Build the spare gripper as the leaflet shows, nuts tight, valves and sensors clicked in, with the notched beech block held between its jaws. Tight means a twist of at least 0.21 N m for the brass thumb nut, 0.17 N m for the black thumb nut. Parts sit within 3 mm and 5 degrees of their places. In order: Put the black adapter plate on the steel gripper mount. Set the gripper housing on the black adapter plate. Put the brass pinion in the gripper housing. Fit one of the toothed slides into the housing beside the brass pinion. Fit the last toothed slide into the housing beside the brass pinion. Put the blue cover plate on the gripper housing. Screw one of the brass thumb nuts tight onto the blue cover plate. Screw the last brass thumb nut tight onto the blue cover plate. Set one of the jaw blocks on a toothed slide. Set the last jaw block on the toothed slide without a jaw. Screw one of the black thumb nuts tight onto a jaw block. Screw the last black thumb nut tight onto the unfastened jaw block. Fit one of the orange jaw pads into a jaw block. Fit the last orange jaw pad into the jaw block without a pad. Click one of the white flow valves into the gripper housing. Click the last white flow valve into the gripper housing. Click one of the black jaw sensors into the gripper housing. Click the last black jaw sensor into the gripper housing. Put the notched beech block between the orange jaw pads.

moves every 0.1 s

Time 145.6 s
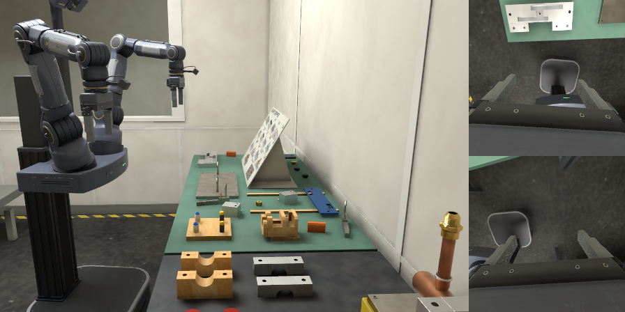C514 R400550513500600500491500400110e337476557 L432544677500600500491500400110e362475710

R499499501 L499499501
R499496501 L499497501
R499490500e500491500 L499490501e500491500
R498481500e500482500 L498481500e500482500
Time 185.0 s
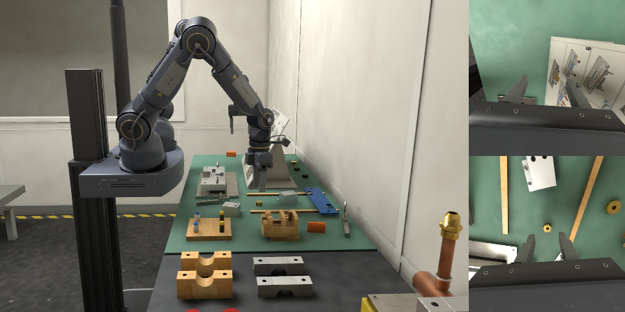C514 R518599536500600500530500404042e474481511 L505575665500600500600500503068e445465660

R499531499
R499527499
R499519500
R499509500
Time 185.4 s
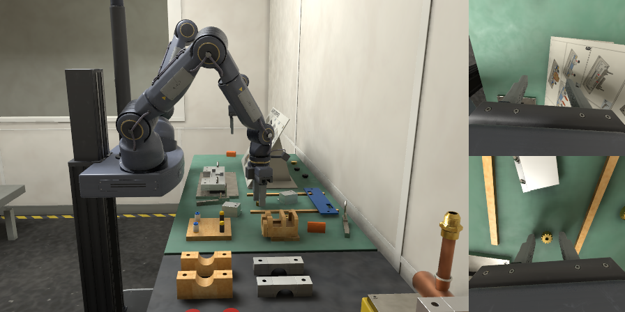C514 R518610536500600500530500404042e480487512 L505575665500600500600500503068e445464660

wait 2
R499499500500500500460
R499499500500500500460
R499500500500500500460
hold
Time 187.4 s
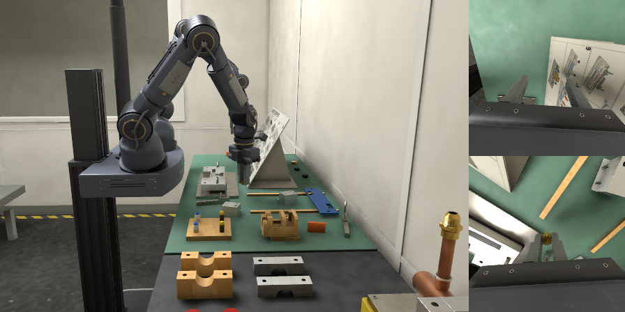C514 R504598556500600499572499431017e474479516 L505575665500600500600500503068e445464660

R463492552501463500500
R463492551500464500500
R464492550500464500500
R466493546500467501500
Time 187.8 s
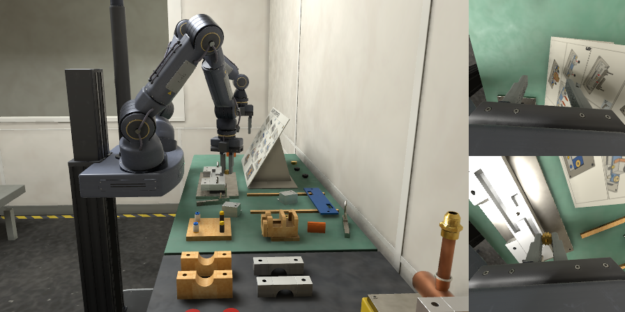C514 R491595575501600500595499470017e475477527 L505575666500600500600500503068e445464660

R471497540500472501500
R477502532500477500500
R486509520501485500500
R493513508e511510510
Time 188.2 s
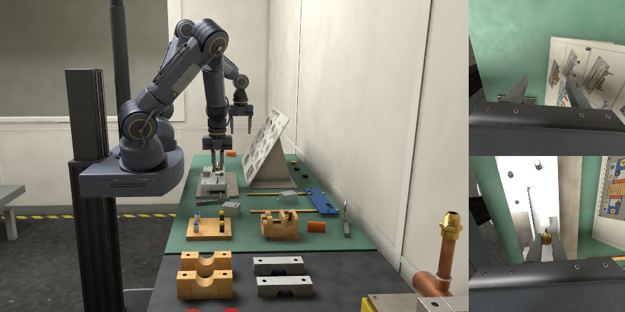C514 R481597589500600500600500503017e478479537 L505575666500600500600500503068e445464660

R498510501
R499503499500500500500
hold
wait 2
R500501499
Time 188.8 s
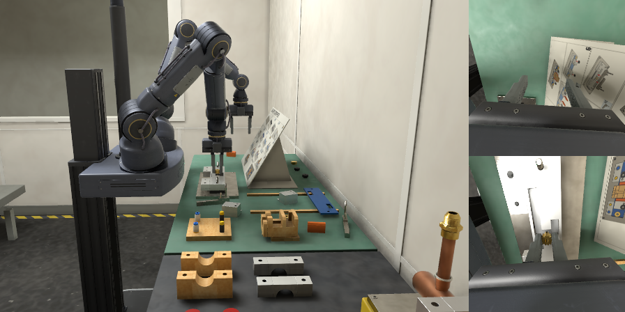C514 R481599589500600500600500503017e480481538 L505575666500600500600500503068e445464660

R499503499
R499504499
R499505500
R499505500
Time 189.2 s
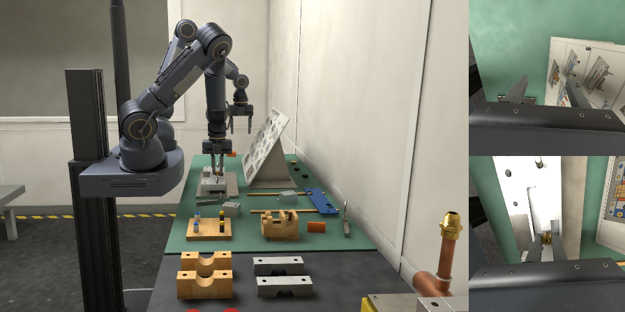C514 R481600589500600500600500503017e481482539 L505575666500600500600500503068e445464660

R499505500
R499505499
R499505499
R499505500
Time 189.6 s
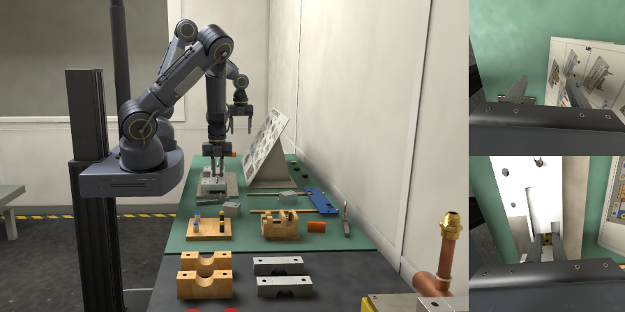C514 R481603589500600500600500503017e482483540 L505575666500600500600500503068e445464660

R499504500
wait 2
R499501499500500500515
R499501499500500500508
hold
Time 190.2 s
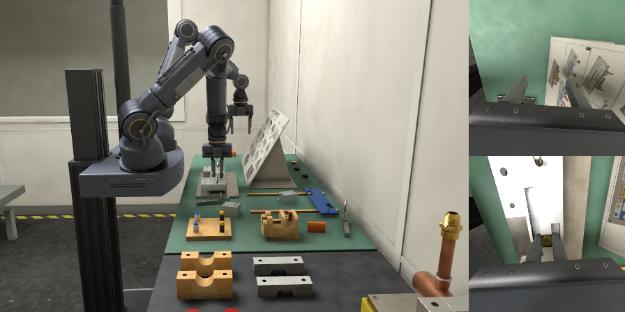C514 R481604589500600500600500503017e483483541 L505575666500600500600500503068e445464660

hold
hold
R499500500500500500497
hold
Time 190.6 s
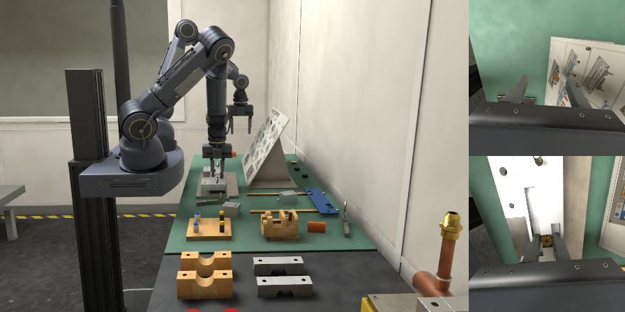C514 R481604589500600500600500503023e483484541 L505575666500600500600500503068e445464660

hold
hold
hold
R499487498 L498501487500504500469
R499475496 L496502473500508500500
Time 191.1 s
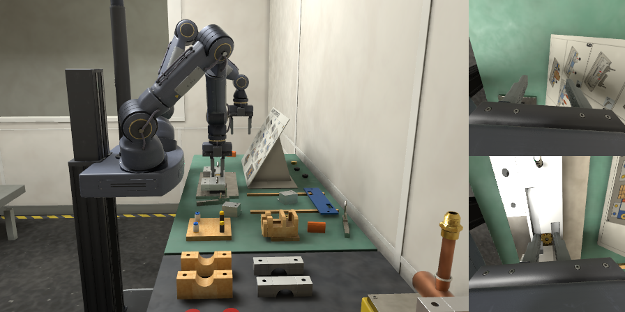C514 R481601589500600500600500503023e482483540 L504575663500600499600500500067e445464659

R501467487501501500500 L493504456500513500500
R503468475500503500500 L491505445500516500500
R506475456500505500500 L490506437500519500500
R508484442500507500500 L490506434500520500500e509500483
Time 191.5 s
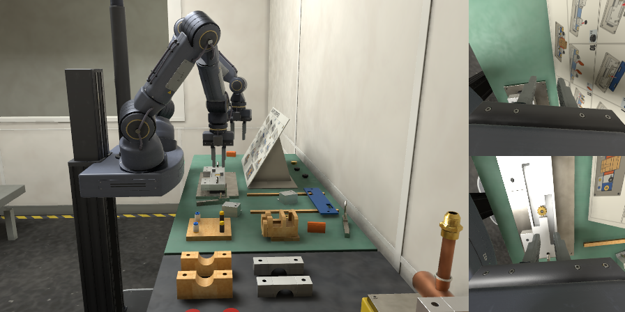C514 R483590576500600500600500498023e473475526 L501577640500600500597500476037e446463654

R508489435500508500500 L490506433500521500500
R509490434500508500500 L490506434500520500500
R509489433499508500500 L489507433500521500500
R509489434499508500500 L490507435500520500500
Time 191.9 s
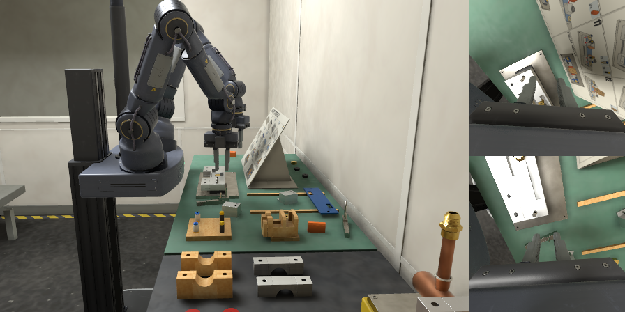C514 R487586553500600501599500488023e456470508 L498580616500600501588500452037e452464644

R509489434499509500500 L490507434499521500500
R509490435500509500500 L490506435499520500500
R509490434500508500500 L489507434499520500500
R509489436499507500500 L490507436499520500500
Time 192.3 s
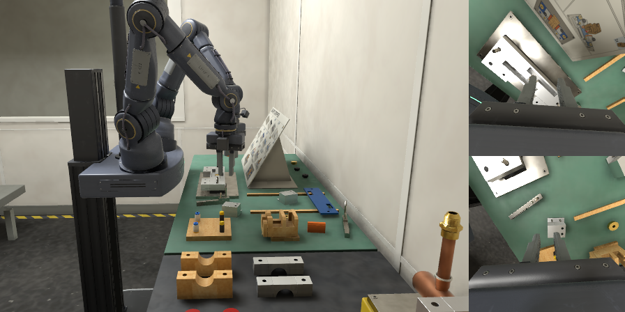C514 R491582522500600501597500475023e441467501 L493583586500600501568501427037e457468629

R509489434499508500500 L490507435499521500500
R509489435499508500500 L490506435499521500500
R509489435499508500500 L490506437500520500500
R509489435499508500500 L490506439500519499500e509521464
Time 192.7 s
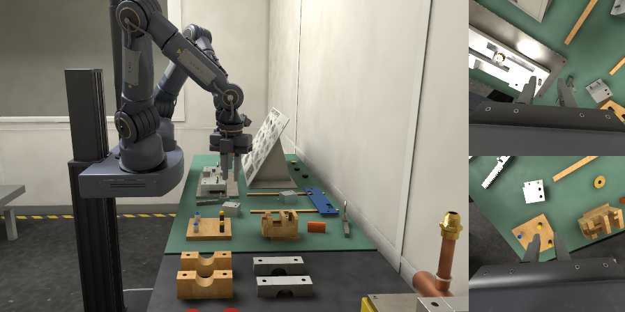C514 R495577495500600501593501464023e436467499 L490586559500600501544501410037e461474612

R509490437500508500500 L491505449499516499500e507520470
R509490440500508499500 L493504458499513500500
R507490447499507499500 L495503469499510500500
R505493458499505500500 L496502479499507500500
